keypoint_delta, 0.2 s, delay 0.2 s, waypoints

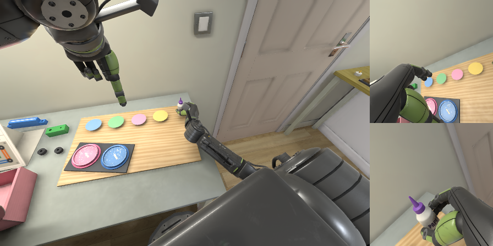R -20 517 525, -65 42 64, 70 -1 71, 27, tips 15 25 124, 24 66 125, 6 68 125, -10 43 56, -22 42 51. L -168 213 291, 0 100 0, 50 0 -87, 96, tips 15 12 123, 24 -105 124, 6 -106 125, -10 -40 66, -21 -39 60. Base. Camera 590, 0 77 64, 100 0 0

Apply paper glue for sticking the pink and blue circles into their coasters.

R500515500509500509489500489t500510498i499495499m500495498r500500500l501500500 L500500500500500500500500500t500500500i499500500m500500500r500500500l500500501 B500500500
